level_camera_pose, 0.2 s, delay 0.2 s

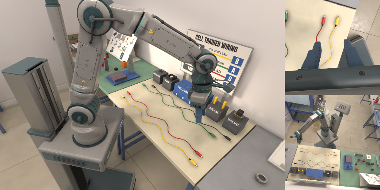R 244 434 463, 17 98 -11, -54 0 -84, 41. Base. Camera 1555, 2 59 81, 100 -4 0
R561608366517598489446500416041 B500500500

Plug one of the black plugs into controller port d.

R581619379522596483437500422034
